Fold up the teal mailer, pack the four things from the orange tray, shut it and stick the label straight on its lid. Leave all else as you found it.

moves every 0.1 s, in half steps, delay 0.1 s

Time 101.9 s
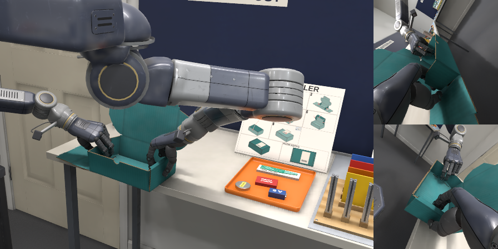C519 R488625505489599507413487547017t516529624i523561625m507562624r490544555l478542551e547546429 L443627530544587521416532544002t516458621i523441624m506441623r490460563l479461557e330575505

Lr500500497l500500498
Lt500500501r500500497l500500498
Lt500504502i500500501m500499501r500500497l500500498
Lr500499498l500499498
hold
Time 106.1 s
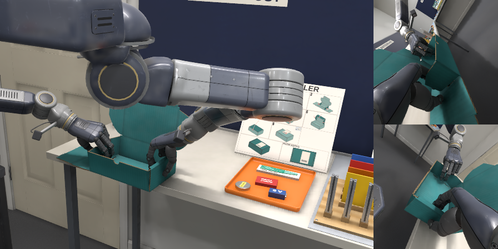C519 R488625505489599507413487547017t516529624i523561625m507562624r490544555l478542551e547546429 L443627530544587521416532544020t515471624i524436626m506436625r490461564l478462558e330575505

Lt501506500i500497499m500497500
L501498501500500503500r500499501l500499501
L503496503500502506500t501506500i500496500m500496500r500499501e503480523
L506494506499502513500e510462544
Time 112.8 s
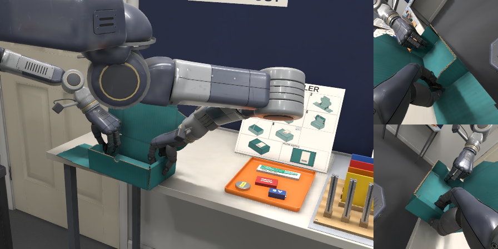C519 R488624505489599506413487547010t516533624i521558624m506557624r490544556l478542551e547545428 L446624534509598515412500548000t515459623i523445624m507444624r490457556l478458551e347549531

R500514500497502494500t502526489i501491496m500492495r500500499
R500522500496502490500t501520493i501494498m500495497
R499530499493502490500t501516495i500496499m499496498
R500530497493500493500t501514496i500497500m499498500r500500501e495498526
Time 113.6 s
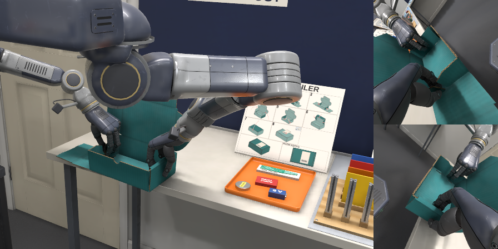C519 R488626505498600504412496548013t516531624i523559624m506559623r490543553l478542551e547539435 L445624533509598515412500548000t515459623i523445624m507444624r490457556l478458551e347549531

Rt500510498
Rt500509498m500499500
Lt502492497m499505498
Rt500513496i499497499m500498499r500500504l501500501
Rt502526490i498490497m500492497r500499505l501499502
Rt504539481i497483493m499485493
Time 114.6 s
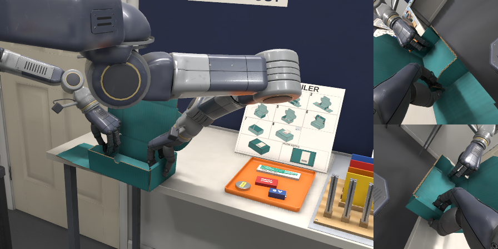C519 R488626505500600504412498547008t516532624i524555623m503555622r490542552l478542551e547539435 L445623533509598515412500548000t516459623i523445624m506444624r490457556l478458551e347549531

hold
hold
hold
hold
hold
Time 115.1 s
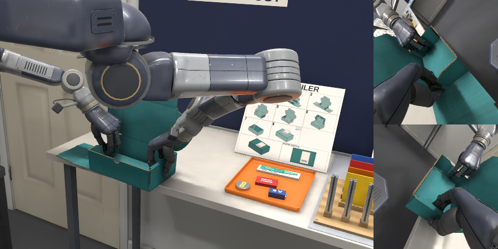C519 R489626505500600504412498547008t517532624i524555623m506555622r491543552l478542551e547539435 L445623533509598515412500548000t516459623i523445624m506444624r490457556l478458551e347549531

Lt502494498
Lm500504498
Lt501497499i500501499m500502499
Lt500499500i500499500m500500501
Lt500501500i500498500m500498500
Lt500503500i500497500m500497500
Lt500504499i500497500m500497499
Lt500503500m500498500
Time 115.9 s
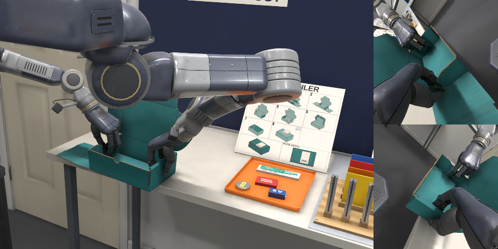C519 R489626505500600504412498547008t517532624i524555623m506555622r491543552l478542551e547539435 L445624533509598515412500548004t515461623i523443624m506442625r490457556l478458551e347549531

Lt500504501i500498501m500498501r500502504l500501503
Li500498501
Lt500506501i500495501m500496501r500502507l501502506
Lm500496500r500501506l500501503
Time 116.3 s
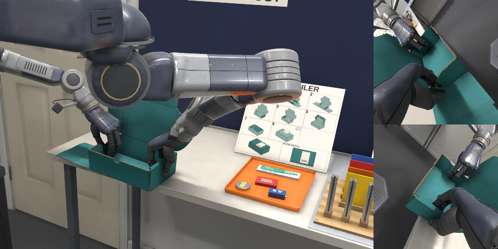C519 R489626505500600504412498547008t517532624i524555623m506555622r491543552l478542551e547539435 L445623533509598515412500548011t515466624i523440625m506439625r490459559l478459554e347549531

Lt500504500r500501505l500500503
Lr500500505l500500502
Lr500500506
Lr499500506
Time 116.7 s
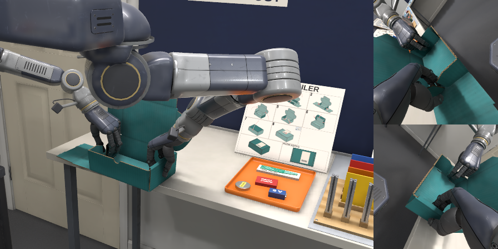C519 R488626506500600504412498547008t517532624i524555623m506555622r490543552l478542551e547538436 L445623533509598515412500548019t515470624i523436626m506436625r490460566l478460558e347549531

Lt500503500i500497500m500497500l501500501
L501502499
L499502493t500504500i500496499m500497500
L496502487t500502500i500498500r500500501l500501501
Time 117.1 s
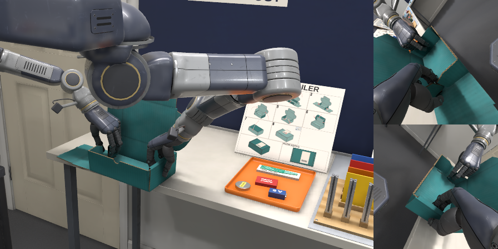C519 R488626506500600504412498547008t517532624i524555623m506555622r490543552l478542551e547538436 L445623533509598516412501547025t515473624i523433625m506433625r489460569l479460559e347549531

L491502480
L488500475r501499499
L487500470
L487500470r501499498
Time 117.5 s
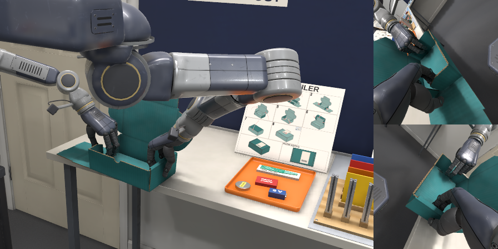C519 R489626505500600504412498547007t517533624i524555623m506555622r491543552l478542551e547538435 L443623528509598515412500548027t515474624i523431626m506432625r490460569l479461560e345548530

L488498478t500497500i500502500m500501500r500500497e491486497
L493500487t501491498i500506499m500504499l500500498
Lt500497500i500502500m500502500l501500500
Lt501492498i500505499m500505499r500500498l500500499
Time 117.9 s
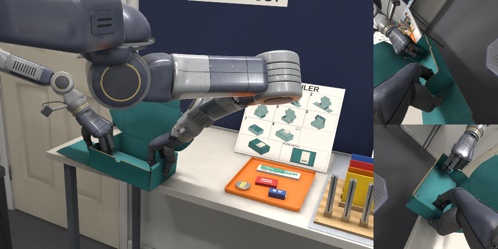C519 R489626505499600504412497548007t517533624i524555623m506555622r491543552l478542551e547539435 L441623524509598515412500548018t515469623i524435625m506435625r490459566l479461559e343546529

Lt501487497i499507498m500507498r500500497l501500497
Lt502479492i498512496m499511495l501500497
Lm499509497r500500497l501499497
Lt499513504i501495502m500495503r500500502l500500503
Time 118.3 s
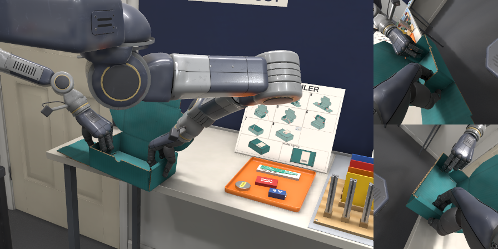C519 R489626505499600504412497547007t517533624i524555623m506555622r490543552l478542551e547539435 L441623524508598515412500548000t516457620i522443623m505443622r490459563l479461556e343546529

Lt499511504m501495503r500500503
Lt500500501i501499500m501500500r500500501l500500501
Lt501484495i499508498m500508497r500500497l500500498
Lt502480493i499510497m499510496
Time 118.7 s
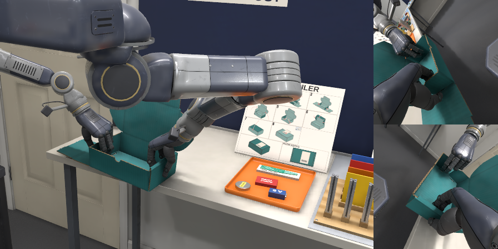C519 R489626505499600504412498547007t517533623i524555623m506555622r490543552l478542551e547539435 L441623525509598515412500548002t516459622i523442624m506442623r490459564l479461557e343546529

Lt501489496i499506499m499506498r500500497l501500497
Lt501489496i499505499m500506498r500500497
Li499505498l501499498
Lt501487495i499507498m500507498r499500497l500500498
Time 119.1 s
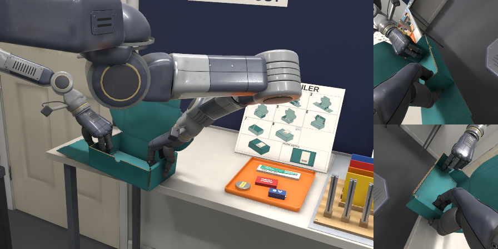C519 R489626505499600504412498547007t517533623i524555623m506555622r490543552l478542551e547539435 L441623524509598515412500548000t516457622i523444624m506444623r491460560l479461555e343546529

Lm499508497l500500498
Lt502485494i499508498r500499498l500499498
Lt502482492i499509497m499509496r500499498
R501526493494502506500 Lt503479490i499510496m500510495l500499499
Lt503478489i498511495m500511494r500499499l500499499
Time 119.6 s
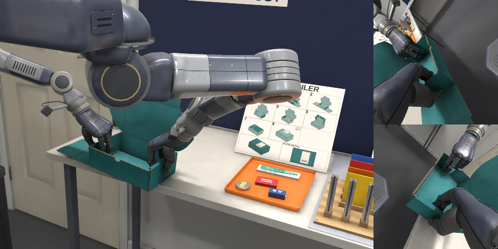C519 R489626506500600504412498547005t517533623i524553622m506553622r490543552l478542551e547539436 L441623524509598515412500548000t516457622i523445624m506444624r490459557l479460552e342546529

Lt503477489i498512495m499513494
Lr500499499l500499499
hold
L503504503
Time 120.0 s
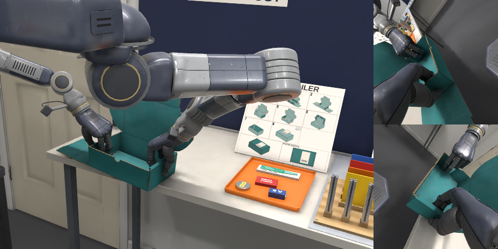C519 R489626505500600504412499547004t517534623i524553622m506553622r490543552l478542551e546538436 L441623524509598515412500548000t516457622i524445624m504445624r490458556l478458551e342546529

L503506506
L504506507500502500500
L503508508500504500500
L503510508
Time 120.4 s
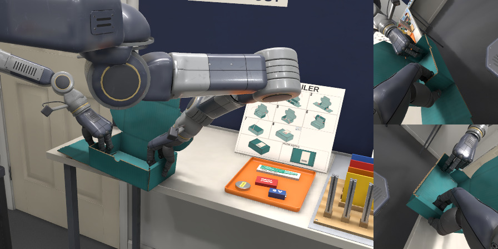C519 R489626506501600504412499547004t517534623i524553622m506553621r490543553l478542551e546538436 L441623525509598515412501548000t516457622i524445624m504445624r490458556l478458551e343547529

L503510508500502503500
Ri496488494 L503508508
L504508507500502500500
L503506506
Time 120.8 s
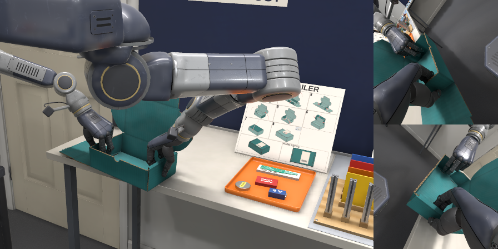C519 R488626506501600504412499547004t517534623i523554622m506553621r490543553l478542551e546538436 L441625527508599515413500550000t516457622i524445624m504445624r490458556l478458551e343548530

Ri499487494
L501504501
hold
hold
L500504497t505468481i496517492m501516491r499499500
